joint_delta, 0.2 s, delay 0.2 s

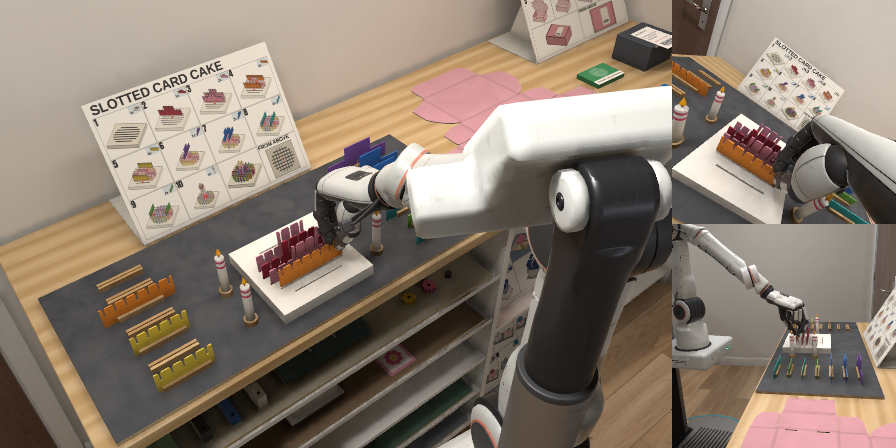R joints 10 -8 133 49 19 -69, 574 -8 92, 17 5 -98, 98 12 17, 0, tips 21 58 176, 32 75 177, 9 75 177, -14 60 80, -31 60 72. Torso joints 440. Base. Camera -227 401 914, 67 -34 -66, -49 -87 -4

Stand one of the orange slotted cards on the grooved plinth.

R519506513636517356500t503528488i497487495m499487493r500500500l501499500 B500500500
